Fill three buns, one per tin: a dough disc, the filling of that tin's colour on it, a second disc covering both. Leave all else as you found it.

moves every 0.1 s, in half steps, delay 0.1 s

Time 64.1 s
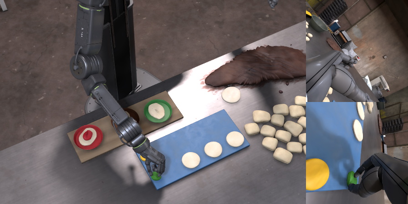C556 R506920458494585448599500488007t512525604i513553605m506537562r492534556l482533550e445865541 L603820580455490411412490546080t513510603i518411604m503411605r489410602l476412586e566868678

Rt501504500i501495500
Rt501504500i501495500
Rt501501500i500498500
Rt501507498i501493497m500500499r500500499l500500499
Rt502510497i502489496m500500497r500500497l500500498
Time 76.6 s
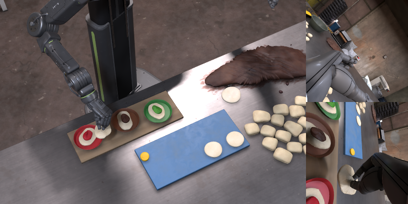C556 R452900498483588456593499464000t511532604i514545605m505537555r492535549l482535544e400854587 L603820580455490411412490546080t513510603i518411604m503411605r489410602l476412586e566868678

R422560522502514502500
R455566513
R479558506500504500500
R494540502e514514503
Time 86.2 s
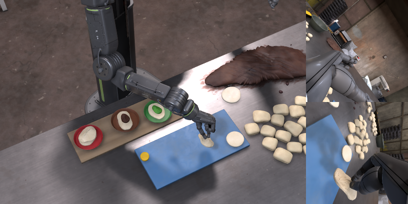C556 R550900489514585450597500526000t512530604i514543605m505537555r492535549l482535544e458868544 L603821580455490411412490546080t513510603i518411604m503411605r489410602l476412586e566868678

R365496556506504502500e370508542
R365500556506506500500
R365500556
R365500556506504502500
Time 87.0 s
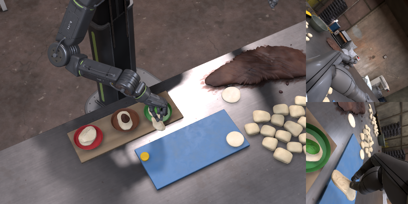C556 R506899507510588454598500521000t512530604i514543605m505537555r492535549l482534545e416863562 L603820580455490411412490546080t513510603i518411604m503411605r489410602l476412586e566868678

R365502556504504502500e394434582
R376516551506504502500e412436580
R395540542504504502500e435446569
R424558530
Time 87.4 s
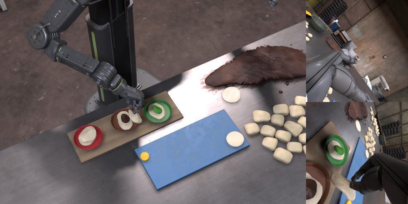C556 R485900515509589456598500519000t512530604i514543605m505537555r492535549l482534545e400853575 L603820580455490411412490546080t513510603i518411604m503411605r489410602l476412586e566868678

R454566519
R477558508502502500500
R492542503
R498524502
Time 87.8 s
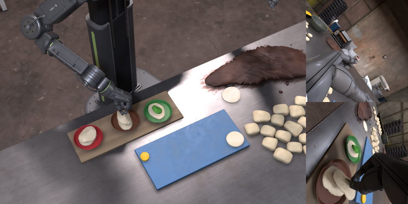C556 R478911518508590456598500518000t512530604i514543605m505537555r492535549l482534545e399852578 L603820580455490411412490546080t513510603i518411604m503411605r489410602l476412586e566868678

hold
R498504502
hold
hold
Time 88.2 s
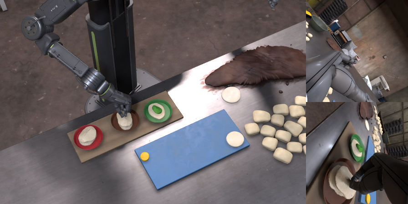C556 R478913518508590457598500518000t512530604i514542605m505537555r492535549l482534545e399852578 L603820580455490411412490546080t513510603i518411604m503411605r489410602l476412586e566868678

hold
R500498500
R500496500t501506499i500497499m500500501r500500502l501500501
R500494502t501502500i500502500m500499504r500498503l500500501
R500490502t501500500i499506500m500500505r500499505l500499505
R498486502t501499500i499507500m500500505l500499504
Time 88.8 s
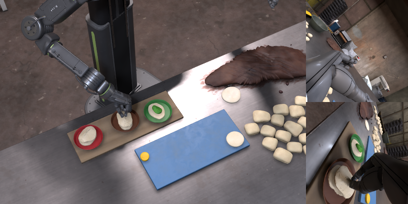C556 R478912518508590457598500518000t512531605i514544605m505536559r492534552l482534546e399852578 L603820580455490411412490546080t513510603i518411604m503411605r489410602l476412586e566868678

R498480502m500500504r500500503
R500472502i500503500m500500502r500500502
R500466502l501500501
R500464502
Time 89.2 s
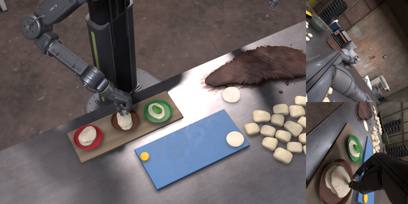C556 R478908518508590457598500518001t513530605i513549605m505537562r492534555l482533549e398851578 L603820580455490411412490546080t513510603i518411604m503411605r489410602l476412586e566868678

R500464502
R498474502
hold
hold
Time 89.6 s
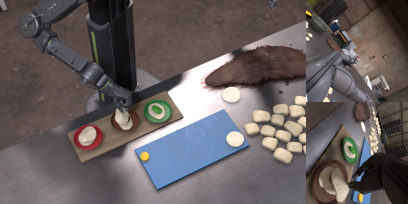C556 R478904519508590457598500518001t513530605i514549605m505537562r492534555l482533550e397849578 L603820580455490411412490546080t513510603i518411604m503411605r489410602l476412586e566868678

hold
hold
Rt499500499
hold
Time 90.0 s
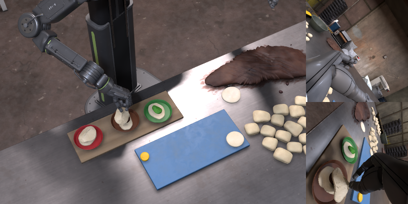C556 R478904518508590457598500518001t513529605i514549605m505537562r492534555l482533550e396849578 L603820580455490411412490546080t513510603i518411604m503411605r489410602l476412586e566868678

hold
hold
hold
Rt500500501
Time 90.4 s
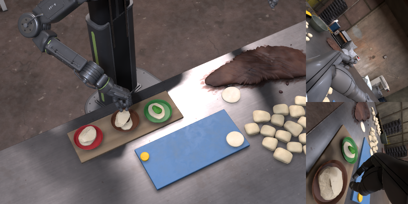C556 R478904518508590457598500518001t512530604i514549605m505537562r492534555l482533550e396849578 L603820580455490411412490546080t513510603i518411604m503411605r489410602l476412586e566868678

hold
Rt500497500i499503500
R500500500498502500500t500495500i499504500
R498502500498506500500i499504500
R498506502500514500500
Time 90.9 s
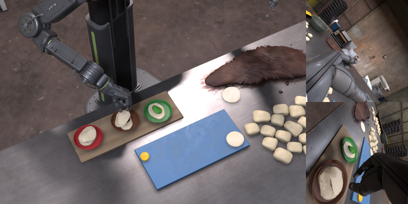C556 R478904518508590456599500517006t512526604i513553605m505537562r492534555l482533550e397850578 L603820580455490411412490546080t513510603i518411604m503411605r489410602l476412586e566868678

R496508502500520500500t501499500
R494512502500526500500e528536552
R492516501500532500500
R490520503500538500500
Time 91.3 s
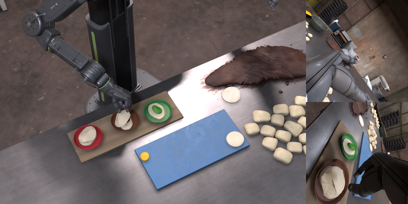C556 R477906518502590456600500503008t513525604i513554605m505537562r492534555l482533550e401855586 L603820580455490411412490546080t513510603i518411604m503411605r489410602l476412586e566868678

R492520503500540500500
R492518503500536500500
R494516502500532500500
R494512500500524500500
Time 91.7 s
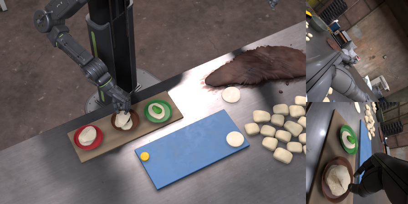C556 R475909519493590457598499482008t513525604i513554605m505537562r492534555l482533550e408861596 L603820580455490411412490546080t513510603i518411604m503411605r489410602l476412586e566868678

R494510500500518502500
hold
R498502502
hold
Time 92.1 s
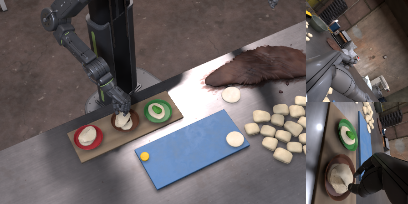C556 R474910518489590457597500475008t513525604i513554605m505537562r492534555l482533550e412863600 L603820580455490411412490546080t513510603i518411604m503411605r489410602l476412586e566868678

hold
hold
R496506504497500486500
R492514505492500473500
R487522507489500461500
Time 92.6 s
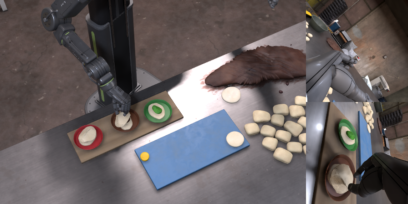C556 R475911519491590457597497475008t513525604i513554605m505537562r492534555l482533550e411862600 L603820580455490411412490546080t513510603i518411604m503411605r489410602l476412586e566868678

R487524507489500459500
R488522505491500465500
R490520503494502475500
R492514501497502486500
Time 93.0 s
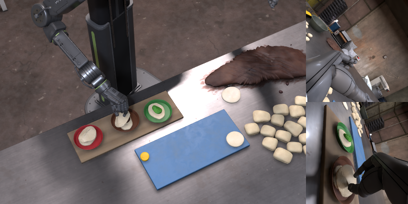C556 R474914520510587452594475476008t513525604i513554605m505537562r492534555l482533550e401854596 L603820581455490411412490546080t513510603i518411604m503411605r489410602l476412586e566868678

R496508500
hold
hold
hold
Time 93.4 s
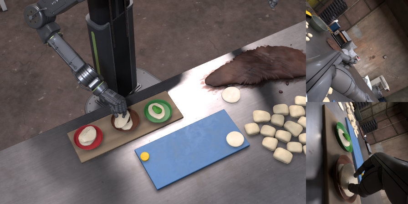C556 R473916519514586451592471475008t513525604i513554605m505537562r492534555l482533550e399852594 L603820580455490411412490546080t513510603i518411604m503411605r489410602l476412586e566868678

R500502502
Rt499502500i500498500
Rt500504500i501496500
R500502500t500504500i501495500
Rt501504500i501495500
Rt500504500i500495500
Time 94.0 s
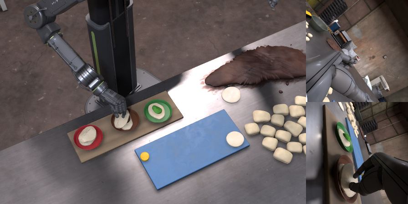C556 R473916520514586451592471475002t512529604i513551606m505537562r492534555l482533550e399852594 L603820580455490411412490546080t513510603i518411604m503411605r489410602l476412586e566868678

Rt501504499i501495498
Rt501509497i502490496m500500497r500500498l500500498
Rt501509497i502490496
Ri501493498r500500497
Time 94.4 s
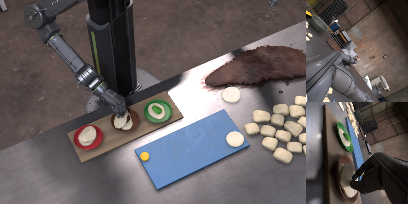C556 R473916520514586451592471475000t513535603i515543603m506537560r492534554l482533549e399852593 L603820580455490411412490546080t513510603i518411604m503411605r489410602l476412586e566868678

Rm500500497l501500498
Rr500500498
Rm500500497r500500498l501500498
Rm500500497r500500498l500500498
Rr500500498
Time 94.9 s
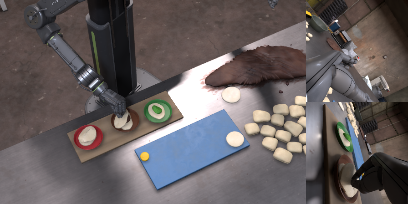C556 R473916519514586451592471475000t512535603i514543604m506537556r492534551l483533546e399852593 L603820580455490411412490546080t513510603i518411604m503411605r489410602l476412586e566868678

Rm500500498r500500498l500500498
R500496500t501503499i500497499l500500499
R500492502t501499500i500501500m500500502r500500501l500500501
R500488502t500492501i498509501m500499506r500501504l500500503
R498482502t500484502i498516502r500500505l500500504
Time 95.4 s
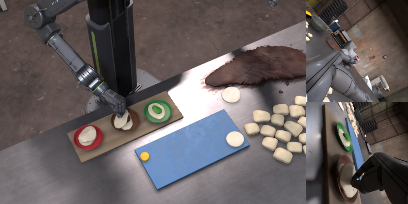C556 R473916520514586451592471475000t513534603i514544604m506537556r492534550l482533545e399852594 L603820580455490411412490546080t513510603i518411604m503411605r489410602l476412586e566868678

R498480500498498500500t500492501i499509501m500500504
R498478498498496500500t500491501i499509501
R500484496t500497500i500503500m500500502r500500502l500500501
R500490498t500492500i500508500l500500501
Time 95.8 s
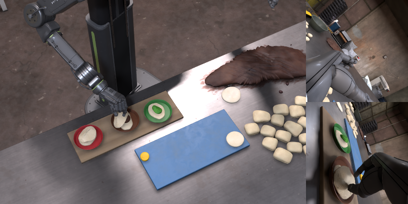C556 R473912519514586450593471477011t513522605i513557605m506537561r492534554l482533549e398851594 L603820580455490411412490546080t513510603i518411604m503411605r489410602l476412586e566868678

Rt500488500i500511500
Rt500481500i500516500
Rt500485500
Rt500492500
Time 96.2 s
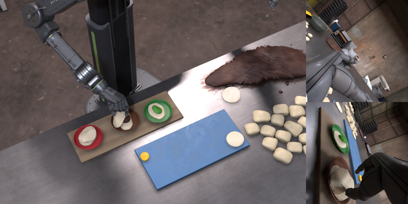C556 R473912519515586450593471477032t513508605i513571606m506536562r492534556l482533549e398851594 L603820580455490411412490546080t513510603i518411604m503411605r489410602l476412586e566868678

hold
hold
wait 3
R502500502502494502500i500499500
R506500502502488506500t500505500i500494500m500500499r500500499e495498482
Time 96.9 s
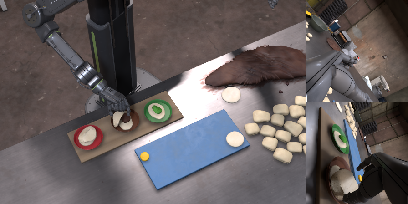C556 R473912519515586451593471478039t513504605i513575605m506536562r492534556l482533549e398851593 L603820580455490411412490546080t513510603i518411604m503411605r489410602l476412586e566868678

R512500503503482510500t500501500i500498500m499500500r499500500
R518498503503478512500t500503500i500497500
R520498503501474514500t500499500
R520498503501472516500t500504500i500494500m500500499r500500499
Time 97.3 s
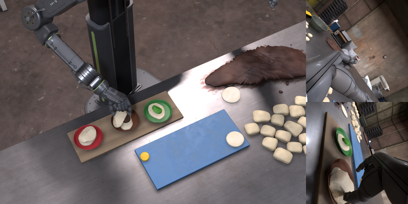C556 R476912520515587454597477488034t513506605i513571605m505536562r491534555l482533550e397850588 L603820580455490411412490546080t513510603i518411604m503411605r489410602l476412586e566868678

R520500502501472516500t500500499i500498500m501500500r501500500
R518500501501474514500t500503500i500497500
R518502503501476514500t500504500
R514504503499480512500t500503500i500497500
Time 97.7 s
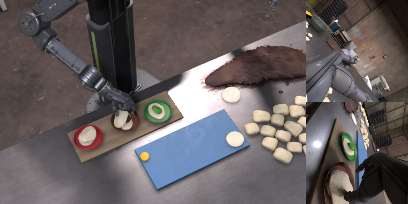C556 R479912520514589456599486503030t513509605i513567606m506536562r492534555l482533550e396849579 L603820580455490411412490546080t513510603i518411604m503411605r489410602l476412586e566868678

R510504501499482510500t500507499i500492499m500500499r500500499l501500499
R506504500499486508500t500503500i500498500m499500500r499500500l500500501
R504504502t500504500i500497500
Rt500501500i500503500l500500501
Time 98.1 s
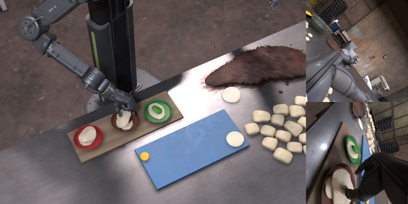C556 R480913520513589457599491512024t513513604i513563605m505536562r491533555l482533550e396848574 L603820580455490411412490546080t513510603i518411604m503411605r489410602l476412586e566868678

Rt499502500
hold
hold
R502500502499500514500
R504504502496502528500
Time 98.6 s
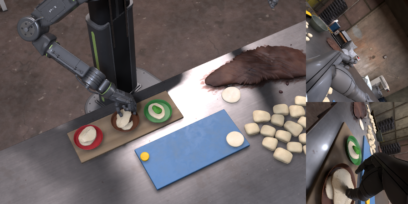C556 R481913520513589457599492512023t512514604i513565605m505536562r491534555l482533550e397849574 L603820580455490411412490546080t513510603i518411604m503411605r489410602l476412586e566868678

R506506502495502540500
R504508500495502546500t500499500i500501500
R504508500494502548500
R504508500494502548500t500498500i500502500
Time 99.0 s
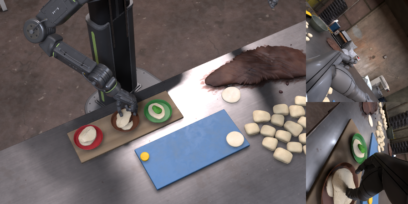C556 R481915520493589455598513512024t512514604i513565605m505536562r491534555l482533550e403857576 L603820580455490411412490546080t513510603i518411604m503411605r489410602l476412586e566868678

R504506500495502546500
R504506500495500542500t500501500i500499500e546534481
R500504500496502532500t500501500
R494502500497502520500t500503500i500498500
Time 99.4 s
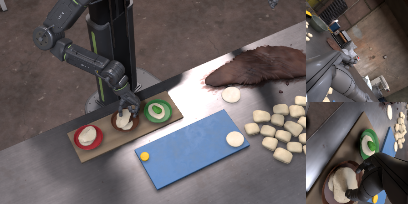C556 R481916520471583452592538510025t512513604i513566605m505536562r491534555l482533550e411863574 L603820580455490411412490546080t513510603i518411604m503411605r489410602l476412586e566868678

R490500499499504514500t500504500i500497500
R488500499499504512500t500505500i500496500m501500498r500500498l500500498
R488500497499504512500t501500500i500499500m500501500r501500500l501500500
R490500497499504510500t500504500i500496500r500500499l500500499
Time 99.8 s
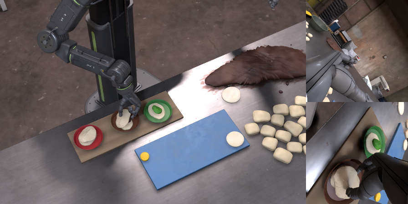C556 R479916520463579452588546508020t513517605i513563605m505536561r491533555l482533549e412864573 L603820580455490411412490546080t513510603i518411604m503411605r489410602l476412586e566868678

Rt500499500i500499500r500500501l500500501
R494498500500502504500t500504499i501496499r500501500l500499500
Rt500499500i500499500m500500501r500500501l500500501
hold
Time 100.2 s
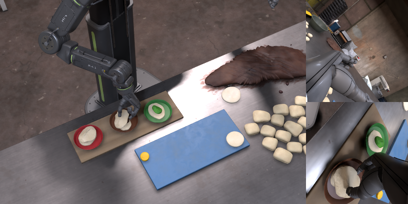C556 R478916519459578452587550507018t513518604i513561605m505537562r492534555l482533550e413864572 L603820580455490411412490546080t513510603i518411604m503411605r489410602l476412586e566868678

Ri499501501
R500500502
hold
Ri500499500
R498498502500500498500t500498500i500501500
R500492502501498490500
R502486504501494482500
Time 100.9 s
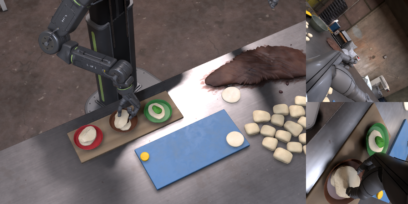C556 R478916519459578453587549507021t513516605i512563606m505537562r492533556l482533550e412864573 L603820580455490411412490546080t513510603i518411604m503411605r489410602l476412586e566868678

R504480504502488472500
R504478504505480464500
R504482502507474462500
R504486502507472462500
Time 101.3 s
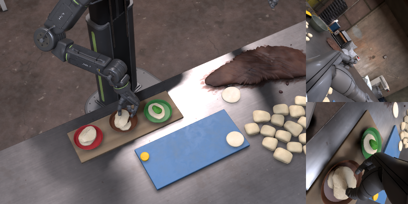C556 R479913520475584452592535514022t513515605i512564606m505537562r492533556l482533550e406858573 L603820580455490411412490546080t513510603i518411604m503411605r489410602l476412586e565868678

R504492502509470463500
R502496504509472463500
R498500504511474465500e463440457
R496504502511480467500
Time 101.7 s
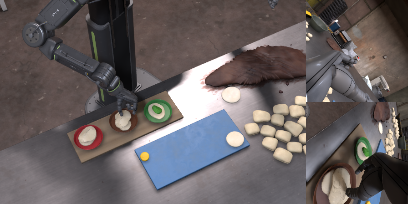C556 R481912520502589454594514531023t513515605i512564606m505537562r492533556l482533550e398849567 L603820580455490411412490546080t513510603i518411604m503411605r489410602l476412586e566868678

R494506500510486473500
R496506500508492479500
R496504500
hold
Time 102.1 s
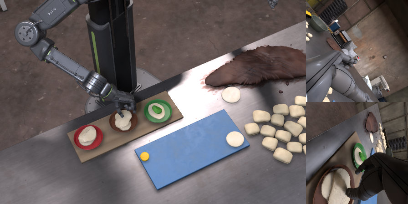C556 R481913520519590460592498539023t513515605i512564606m505537562r492533556l482533550e396843563 L603820580455490411412490546080t513510603i518411604m503411605r489410602l476412586e566868678

hold
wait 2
R498500502t499502500i500498500
R496500500500500502500t500506499i501493499m500500499r500500499l501500499
R494500500498500504500t500503500i500496500m501500500r500501500l501500500
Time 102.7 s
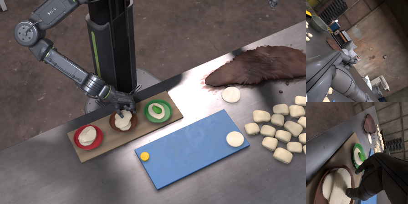C556 R481913520520590460592497539022t512515605i513563606m505537562r492533556l482533550e395843562 L603820580455490411412490546080t513510603i518411604m503411605r489410602l476412586e566868678

R494500498498500506500t500505500i500494500
R494500500498500506500m500500501
R494500498498502506500t500504500i500494500
R494502500497502508500t500504500
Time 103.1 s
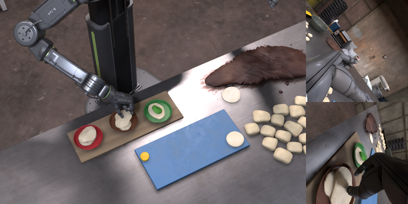C556 R480914520517590459592500539014t513520605i513557606m506537562r492534556l482533550e395842562 L603820580455490411412490546080t513510603i518411604m503411605r489410602l476412586e566868678

R492502497495502508500t500505500i500494500
R492502499495500510500
R494500500495500514500t500504500i500495500
R498502502490500523500t500505500
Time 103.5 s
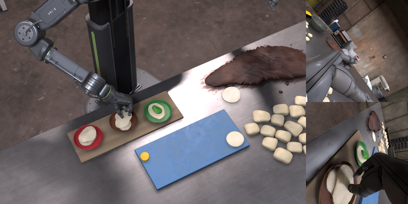C556 R478914519513589457592505539006t513525605i513551606m505537563r492534556l482533550e396843563 L603820580455490411412490546080t513510603i518411604m503411605r489410602l476412586e566868678

R500504502487502533500t500503500
R500506502483502539500t500505499i501493498m500500499r500500499l500500499
R500504502483502541500t501507498i502491497m500500498
R500502500485502535500t500504498i501494498m500500499
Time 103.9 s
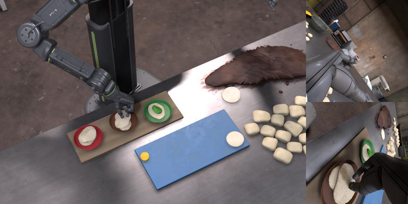C556 R478915519497587451589524537000t513529604i514547605m505537562r492534555l482533550e399849564 L603820580455490411412490546080t513510603i518411604m503411605r489410602l476412586e566868678

R498498500488500529500t500499500i500503500
R496496498490500521500t499494501i498510501m500500501r500500501l500500501
R494494498491500517500t500495501
R494496500493500514500t500492501i499512501
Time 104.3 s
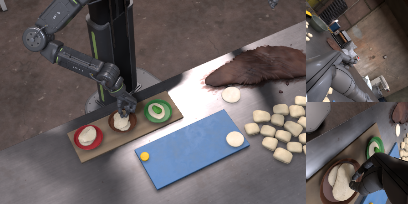C556 R477915519483582445584541535002t513528604i513549605m505537562r492534555l482533550e402852563 L603820580455490411412490546080t513510603i518411604m503411605r489410602l476412586e566868678

R494496500495500512500t500495500i499510500
R496496500497500508500i499508500
Ri499505500
hold
